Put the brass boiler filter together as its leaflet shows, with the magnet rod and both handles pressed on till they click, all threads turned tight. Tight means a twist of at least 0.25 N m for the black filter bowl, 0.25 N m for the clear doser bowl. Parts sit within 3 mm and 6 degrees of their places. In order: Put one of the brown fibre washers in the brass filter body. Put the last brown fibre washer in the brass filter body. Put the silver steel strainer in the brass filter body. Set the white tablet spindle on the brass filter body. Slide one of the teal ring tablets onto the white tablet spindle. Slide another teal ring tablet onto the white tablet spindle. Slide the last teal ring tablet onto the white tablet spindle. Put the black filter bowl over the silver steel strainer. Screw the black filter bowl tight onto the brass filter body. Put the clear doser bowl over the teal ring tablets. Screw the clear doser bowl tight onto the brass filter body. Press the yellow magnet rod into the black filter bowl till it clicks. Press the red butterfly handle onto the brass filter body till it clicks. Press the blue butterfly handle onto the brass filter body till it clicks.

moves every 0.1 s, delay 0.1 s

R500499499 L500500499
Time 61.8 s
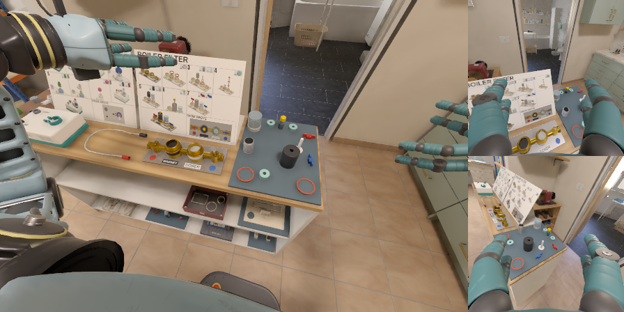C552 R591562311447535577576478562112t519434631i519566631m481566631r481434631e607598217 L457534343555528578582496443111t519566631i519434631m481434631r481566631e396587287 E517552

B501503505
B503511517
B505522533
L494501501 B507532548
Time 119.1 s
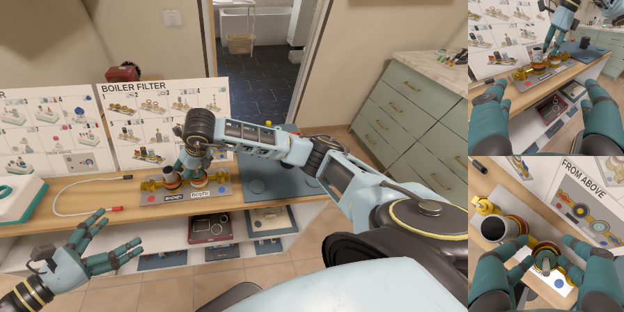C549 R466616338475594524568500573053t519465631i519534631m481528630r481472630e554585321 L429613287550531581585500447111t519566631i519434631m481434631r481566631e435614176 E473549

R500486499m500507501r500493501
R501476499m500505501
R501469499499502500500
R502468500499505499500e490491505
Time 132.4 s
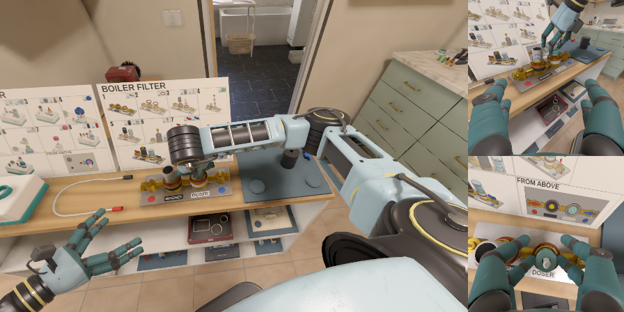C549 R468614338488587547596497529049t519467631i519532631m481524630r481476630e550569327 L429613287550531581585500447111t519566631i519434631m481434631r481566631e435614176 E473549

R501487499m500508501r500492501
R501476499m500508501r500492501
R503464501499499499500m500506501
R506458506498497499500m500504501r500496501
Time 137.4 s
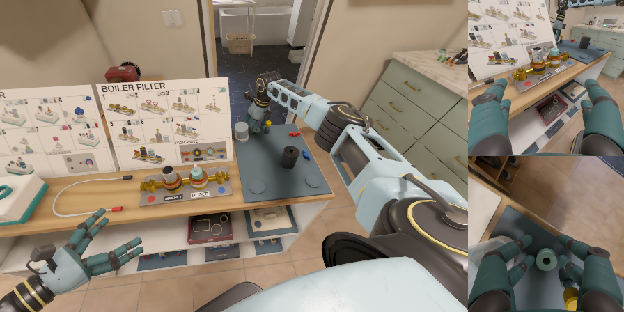C549 R521630405487598516577500564041t519471631i519528631m481529631r481471631e560568326 L429613287550531581585500447111t519566631i519434631m481434631r481566631e435614175 E473549

Rt500498500i500502500m500501500r500499500
hold
hold
Rt500504500i500495500m500495500r500505500
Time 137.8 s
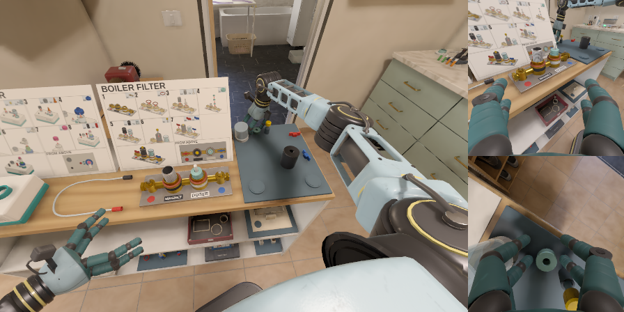C549 R521630405487598516577500564044t519469631i519529631m481530631r481470631e560568326 L429613287550531581585500447111t519566631i519434631m481434631r481566631e435614175 E473549

hold
Rt500505500m500495500r500505500
Rt500505500i500496500m500495500r500504500
Rt500505500r500503500
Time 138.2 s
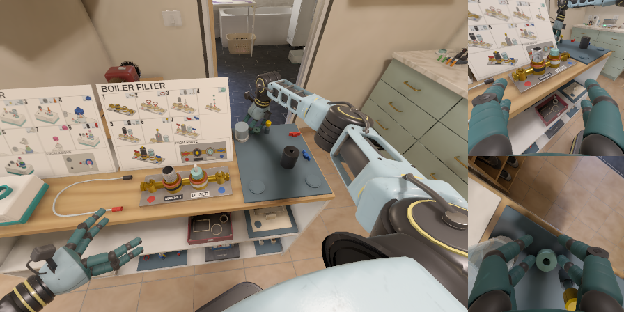C549 R521630405487598516577500564033t519475631i519524631m481525631r481476631e560568326 L429613287550531581585500447111t519566631i519434631m481434631r481566631e435614175 E473549

Rt500502499i500496499m500495499r500505499
Rt500505498i500490497m500489497r500512497
Rt500508497i500484495m500483494r500518494
R500497498t500508498i500486495m500482494r500518494
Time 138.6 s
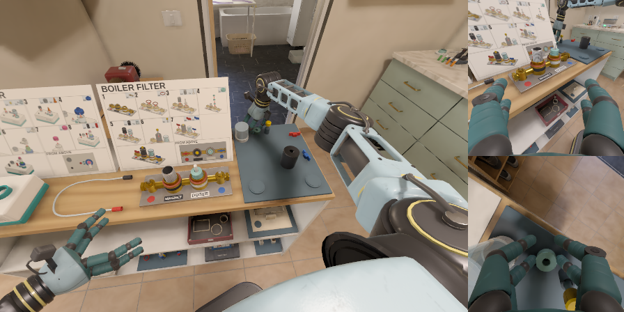C549 R521630405487598516577500564022t519479630i519517629m481523631r481477631e560568326 L429613287550531581585500447111t519566631i519434631m481434631r481566631e435614175 E473549

R500486498t500504499i500492497m500483494r500517494
R500472496t500499500i500501500m500487496r500513496
R499462490500499500500t500495501i500507502m500491497r500509497
R498459482t500494502i500509503m500494498r500506498
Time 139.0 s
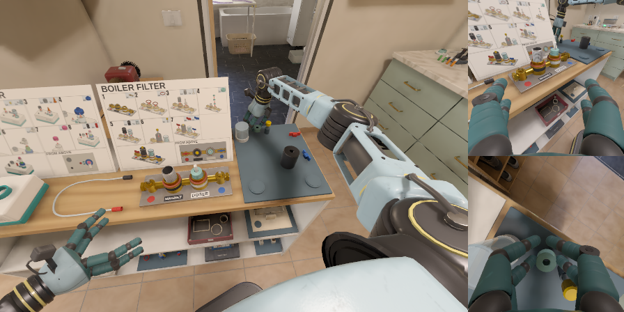C549 R521622403487598516577500564011t519483628i519510627m481523631r481477631e563566326 L429613286550531581585500447111t519566631i519434631m481434631r481566631e435614175 E473549

R497468480t500495502i500512504m500499500r500501500
R496479482500499500500t500497502m500498501
R497490488
Ri500503501
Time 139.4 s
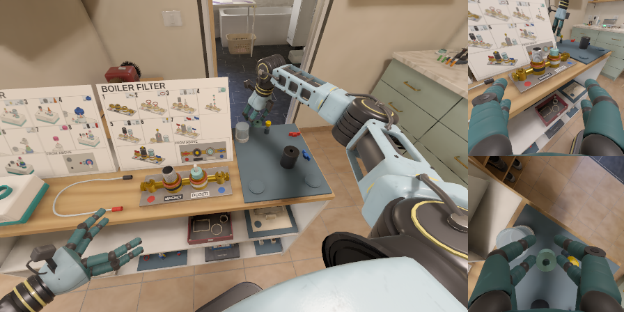C549 R520614398487598517576499565027t519478631i519521630m481524632r481476631e569563325 L429613287550531581585500447111t519566631i519434631m481434631r481566631e435614176 E473549

Rm500496500r500503500
R500499499m500496499
Rm500496499r500504500
R499497497m500496499r500504499
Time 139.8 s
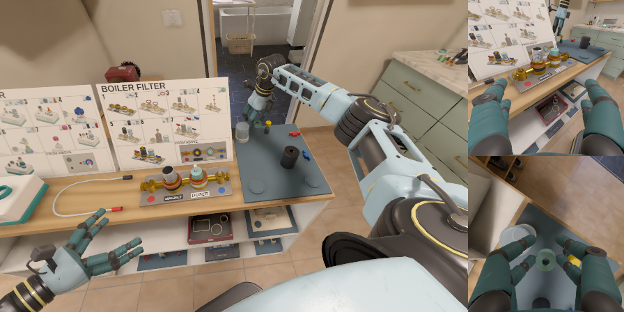C549 R520614398487598516576500565028t519478631i519522631m481523632r481476632e569563325 L429613287550531581585500447111t519566631i519434631m481434631r481566631e435614175 E473549

R495491485r500505499
R490484472500499500500m500495498
R484479457
R478477448499498500500r500506498
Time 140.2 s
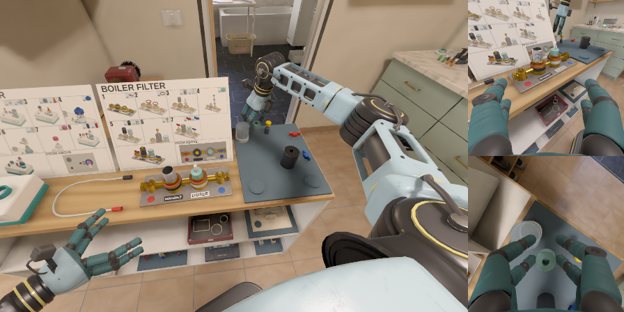C549 R518610392487598516575499566028t519478631i519522631m481523632r481476632e572563324 L429613286550531581585500447111t519566631i519434631m481434631r481566631e435614175 E473549

R471478443499498500500
R466480443499498500500
R460482445499498500500m500494498
R456484448499498500500r500506498
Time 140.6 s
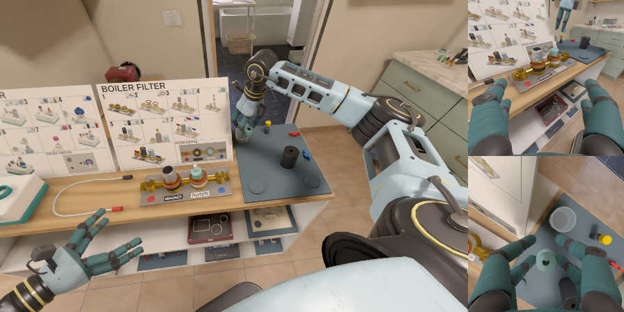C549 R507603374486598517574499567028t519478631i519522631m481524631r481477631e577561322 L429613287550531581585500447111t519566631i519434631m481434631r481566631e435614176 E473549

R451486452499498500500
R448487455499497500500
R445489458m500493499r500507499
R444492459499497500500
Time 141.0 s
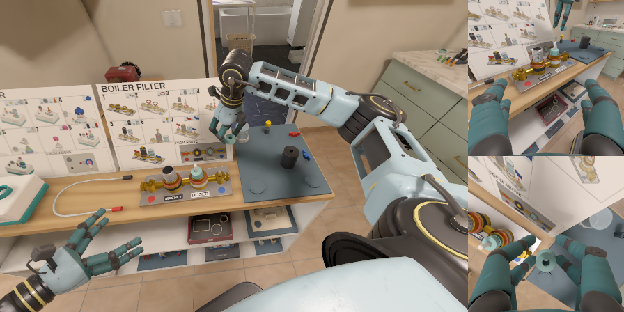C549 R488598356486598516572499569028t519478631i519522631m481523631r481477631e567561326 L429613287550531581585500447111t519566631i519434631m481434631r481566631e435614176 E473549

R446495460
R449499461500497501500
R458505465m500492498r500508498
R468511471500497501500
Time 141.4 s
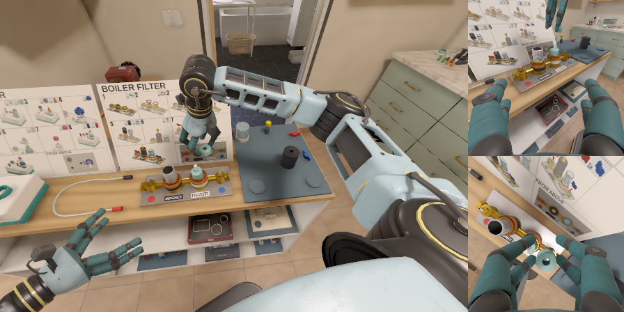C549 R472597344486598515570499571028t519478631i519522631m481523631r481477631e555561328 L429613287550531581585500447111t519566631i519434631m481434631r481566631e435614176 E473549

R482513481
R492513490
R499509496m500491498
Rr500509497
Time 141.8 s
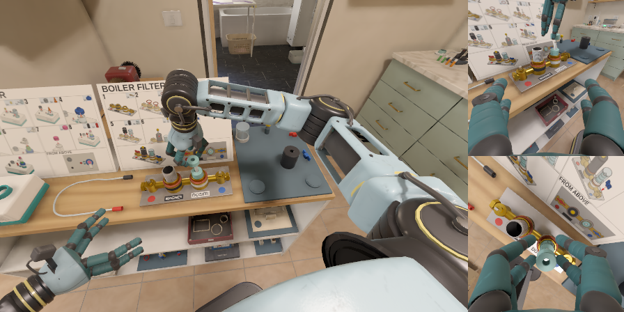C549 R465602338485598515569500573028t519478631i519522631m481523631r481477631e548564328 L429613287550531581585500447111t519566631i519434631m481434631r481566631e435614176 E473549

R501501500
hold
hold
hold
Rm500490497r500509498
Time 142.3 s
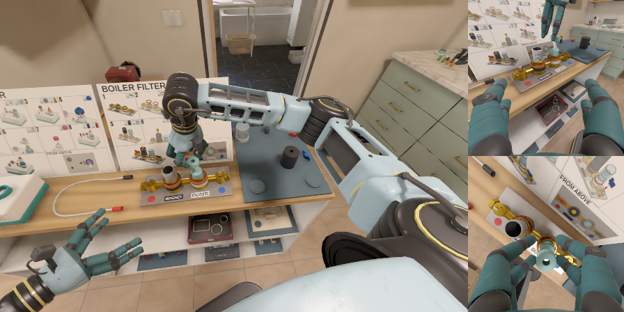C549 R465603338485598514569500573028t519478631i519522631m481523631r481477631e548564328 L429613287550531581585500447111t519566631i519434631m481434631r481566631e435614176 E473549

R502499500
hold
Rm500490497
Rr500510497
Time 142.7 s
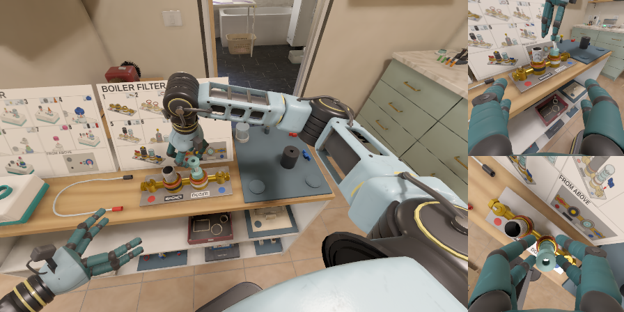C549 R465603338485598514569500573028t519478631i519522631m481523631r481477631e549564328 L429613287550531581585500447111t519566631i519434631m481434631r481566631e435614176 E473549

hold
Rm500490497r500511497
R501500499
R502502499500500499500
R502506499500500498500
R502512500m500489497r500511497
R501518500501500498500
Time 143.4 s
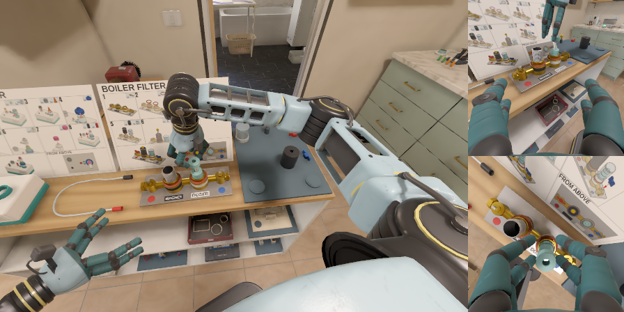C549 R466603338486598514569499573028t519478631i519522631m481523631r481477631e548564328 L429613287550531581585500447111t519566631i519434631m481434631r481566631e435614176 E473549

R501520499r500512497
R501518499
R501511499
hold
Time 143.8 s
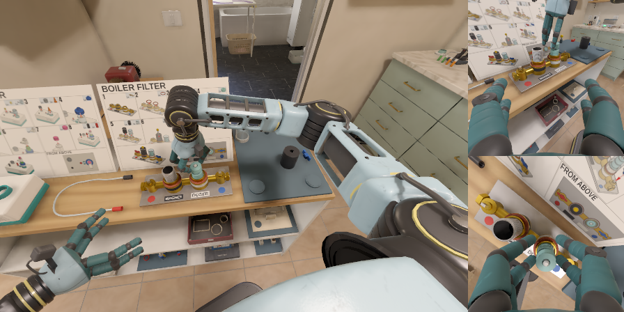C549 R466610339488598515569497573028t519478631i519522631m481523631r481477631e548567327 L429613287550531581585500447111t519566631i519434631m481434631r481566631e435614176 E473549

hold
Rr500512497
hold
Rt500494500i500506500m500495497r500506497
R501499500t500483500i500517500m500508499r500493499
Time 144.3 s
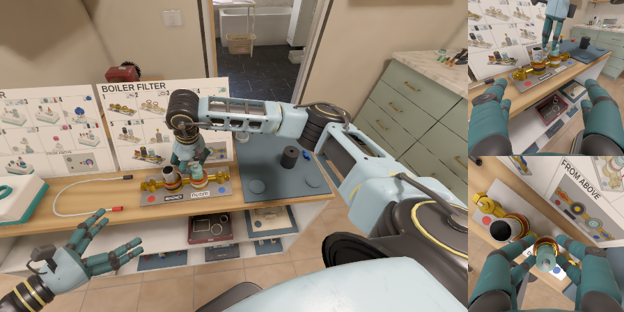C549 R466611338488598515569497573028t519478631i519522631m481523631r481477631e548567327 L429613287550531581585500447111t519566631i519434631m481434631r481566631e435614176 E473549

Rm500510499r500490499
R501498499m500512500r500488500
R501496499m500510501r500489501
R502486499499499500500m500507501
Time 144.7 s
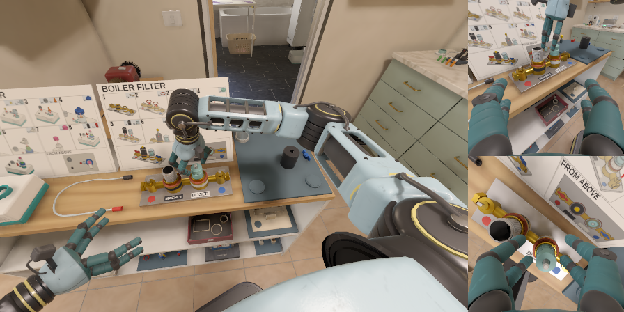C549 R466611339488598515569497573059t519462631i519537631m481532630r481469630e548567327 L429613287550531581585500447111t519566631i519434631m481434631r481566631e435614176 E473549

R507477501499497499500r500495500
R524475505499494498500
R544480509498491497500
R560488513498489496500m500501500
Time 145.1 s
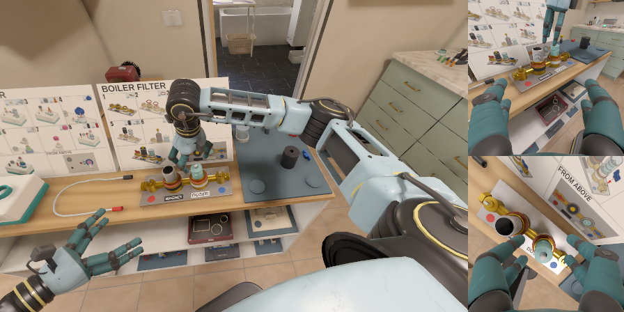C549 R469605339488598514566497575061t519461631i519539631m481538631r481461631e551564328 L429613287550531581585500447111t519566631i519434631m481434631r481566631e435614176 E473549

R568493515498489495500
R570498515498490495500
R569500515497490496500
R569502514497491496500
